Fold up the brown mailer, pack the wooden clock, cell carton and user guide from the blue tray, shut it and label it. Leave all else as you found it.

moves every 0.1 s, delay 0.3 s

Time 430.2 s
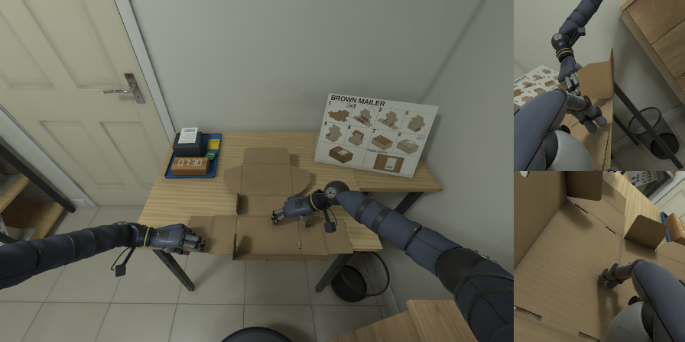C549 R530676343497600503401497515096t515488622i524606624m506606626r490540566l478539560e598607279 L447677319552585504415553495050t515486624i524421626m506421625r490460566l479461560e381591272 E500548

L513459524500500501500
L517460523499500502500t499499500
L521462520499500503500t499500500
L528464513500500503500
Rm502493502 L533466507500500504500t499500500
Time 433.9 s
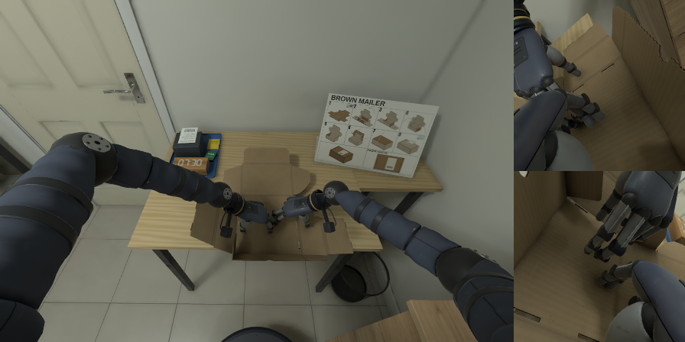C549 R530676343498600502401497515096t515487622i524602625m507604624r490540566l478539560e598607279 L499675334500600500400500492070t515496624i524411626m506411625r490460566l479461560e427569313 E500548

R504505497 L498518500t499498500m500498501
R504499500498500498500m500488501 Li500497500
R507480502499503501500t500498501i500501500m500494501 L497518500m500497501
R509459504500506506500t499497500m500504500e525484493 Lt499496501i499496500m499496501
R511449501501508508500m499513499 Lt498495501m499495501
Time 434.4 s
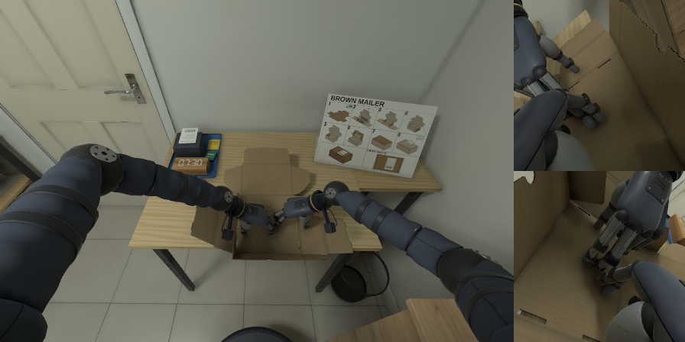C548 R531675342498600501401498515084t516495624i524601626m508587627r490540566l478539560e599607280 L500676336501600500400501492070t516498624i524413625m507413625r490460566l479461560e427571313 E500548

R513451495501508509500m499514499 Li499495500
R516460482502508511500m499510499 Lt498494501m499494502
R519470470502508512500m500505499 Li499494500
R521479460502507511500m500502499 Lt498494501
R519487456502507510500 Lm499494502
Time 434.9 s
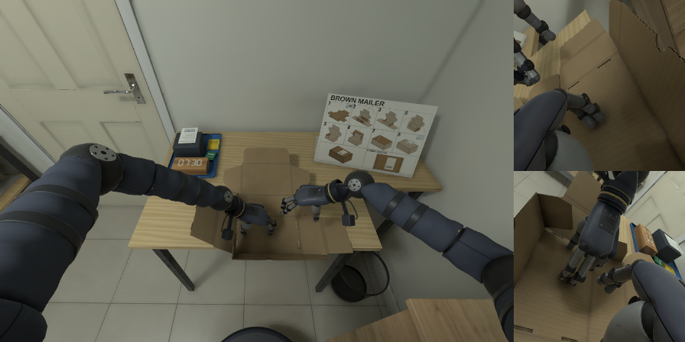C548 R536651338484599506405483527093t515492624i524601626m507600626r490540566l478539560e615598270 L500676336501600500400501492070t516498624i524413625m506413625r490460566l479461560e427571313 E500548

R509500454501507507500 Lt498494500i499494500m499493502
R498514455500506502500 Lt498493500
R488525459498505498500
R483531467497504496500
R486536485497503496500 Lm499492502
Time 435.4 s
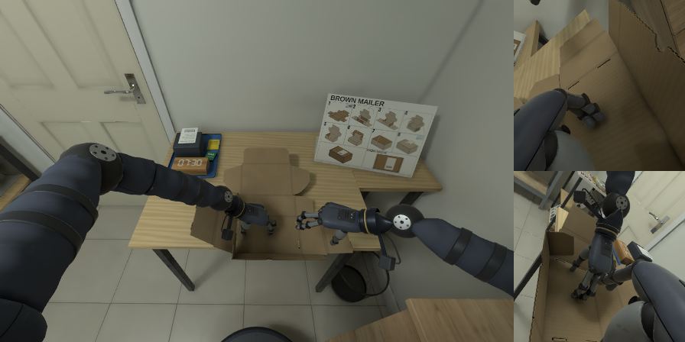C548 R542646314473595513413470538094t515492624i524601626m507602625r490540566l478539560e630586248 L500675336501600501400501492070t516497624i523411626m506412625r490460566l479461560e426571313 E500548

R492540503 Lt497492500
R497540518499501499500 Li501500500
R500535525
R501522519 Lt497491501i501501500m499491502
R501509509 Li501502500
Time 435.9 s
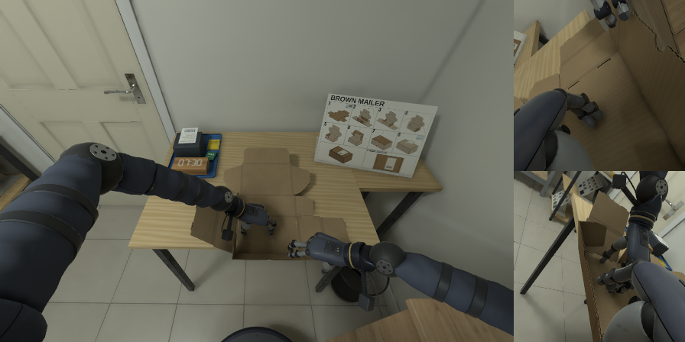C548 R536663306478597511413475543094t515492624i524601626m507602625r490540566l478539560e627594246 L500676336501600501400501492073t515497624i523407625m506412625r490460566l479461560e427570314 E500548

hold
Li500503500
Lt498494500i500501500m499494502
Lt499491500i500504500m500501501r500500499l500500499
R501502504 Lt500487500i500506500m500504500r500500497l501500497
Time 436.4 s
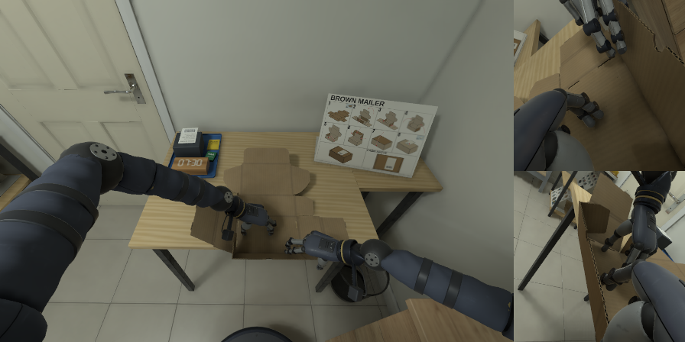C548 R536670311478597512413475543094t515492624i524601626m507602625r490540566l478539560e623599249 L500676336500600501400500491072t515497625i524408625m507412625r490460566l479461560e427570314 E500548

R502503505 Lt500485500i499507500m500504500
R502504506 Lt499488501i499505501m499502501r500500497l501499497
Lt499490501i499504501m499500501r500500497l501500497
Lt499492501i499503501
Lt499493500i500502500m500499501r500499498l500499498
Ll500499500
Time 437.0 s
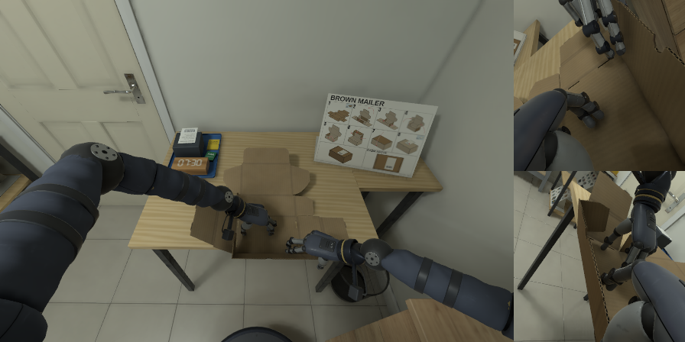C548 R537671312478597512413475543094t515492624i524601626m507602625r490540566l478539560e622599249 L500676336500600501400501492072t516499624i524410625m507414624r490460563l479460556e427571313 E500548

R501498506500499501500t500501500i500496499m500492500 Lr500499500
R503491513501498504500i500492499m500488500 Lt499494501m499498501r500500501l500500501
R505486520502496506500i500491499m500488500 Lr500500502l500501502
R505484524503493507500i500490500m500488500e500498507 Li499501501
R499485524503491507500i500487500m500489500e495505509 Lr500500502
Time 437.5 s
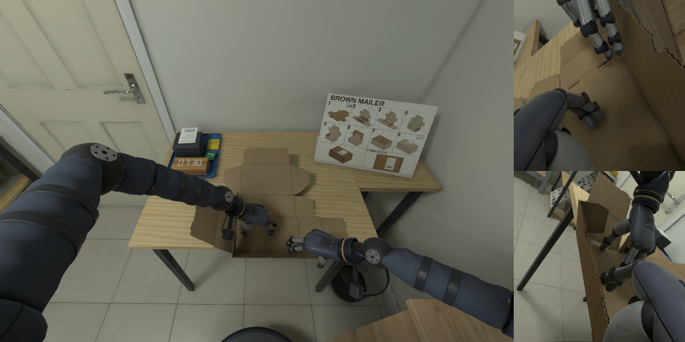C548 R537669314476596512413473542087t515493624i523596626m507595625r490540566l478539560e623598250 L500676336501600501400501492073t516499624i524410625m507414624r490459561l479460555e427571313 E500548

R492488524502491507500t500505501i500499500m500499500 Lt499495500l500500501
R485492521501491506500t500521502i500496500m500497499r500500498l501500498
R479495517501491505500t500539501i499490500m499490498r500500497l501500497 Lr500500501
R475500511501491504500t502551495i499480498m499482495r500500497 Lm500498501
R474504505500492502500t502541493i499484498m499486496r500500497l501500497 Ll501500501
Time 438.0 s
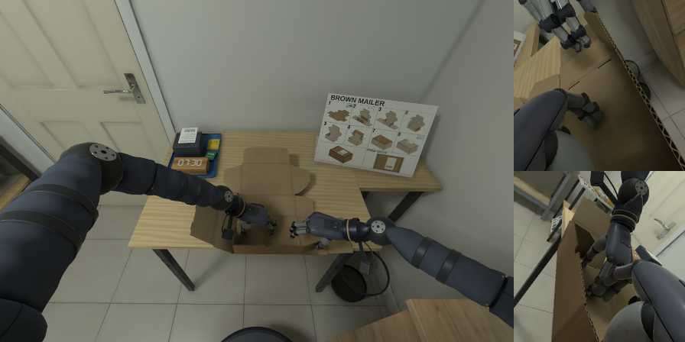C548 R536661323463592512413461529076t516493624i523585625m507584625r490540566l478539560e621600254 L500675336501600500400501492073t516499624i524410625m507414624r490459563l478461557e427570313 E500548

R475508498499492499500t499494498i501500500m501501502r500500502l500500502
R477511493499493497500t498472501i501511501m501512504r500500502l500500502
R480513488499494496500t498466501r500501503l500500503
R484514484499496497500t500477499m500506501r500500502
R490512486499498498500t501486499r500500501e500500500 Lr500500501
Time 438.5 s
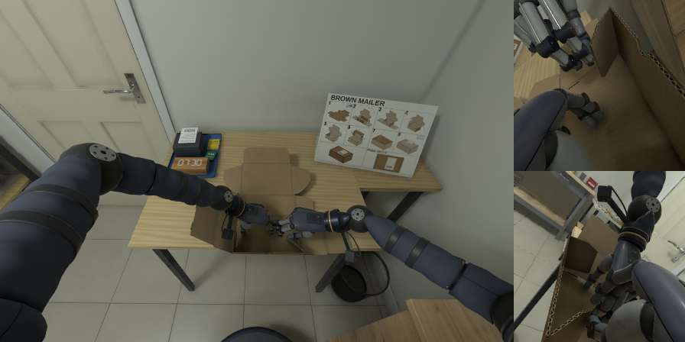C548 R523662325459591507410458515023t516532623i523570625m506571623r490540564l479539557e612607261 L500675336501600500400501492073t516499624i524409625m507413624r490459564l479461558e427571313 E500548

Rt501493500e501499500
R500503501t502499500
R500502502t502503501
R500502502500500500500t502505501
Rt503507501
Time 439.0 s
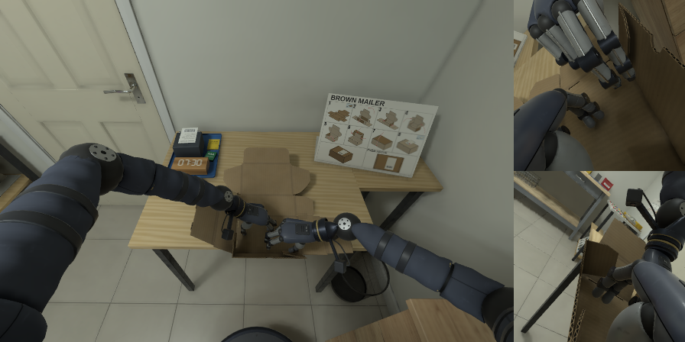C548 R517666318462593504408462510061t514503623i523579625m506580625r490540566l479539559e610608263 L500675336501600500400501492073t516499624i524409625m507413624r490459565l479461558e427571313 E500548

Rt503508500
Rt503508500
Rt503507500
Rt502506500
Rt502505500
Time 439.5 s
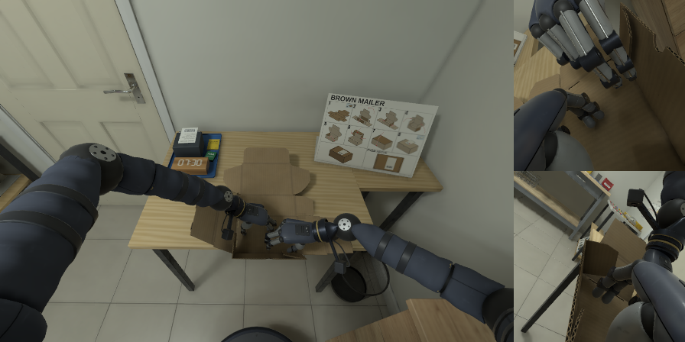C548 R517667318463593505408462510054t515511624i523579625m506580625r490540566l479539559e610608263 L500675336501600500400501492073t516499624i524409625m507413624r490459565l479461558e427571313 E500548

hold
hold
Rt502502501
Rt502501501
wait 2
R512489510500503502500t501499500
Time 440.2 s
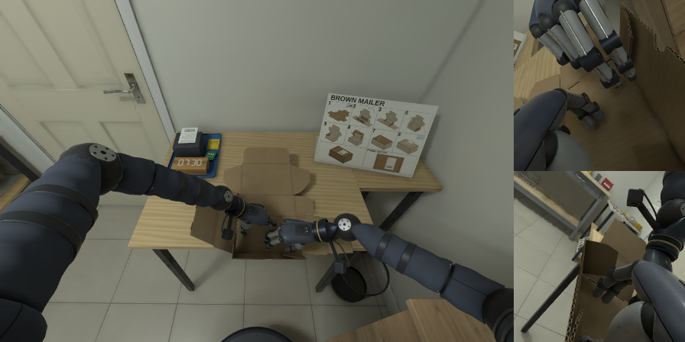C548 R517667318462593505408462510048t515516624i523579625m506580625r490540566l479539559e610608263 L500675336501600500400501492073t516499624i524409625m507413624r490459565l479461558e427571313 E500548

R525477516500504504500
R535476507t500498500 L497518499
R535483491499499501500t499498500
R527498476499497500500
R514511468
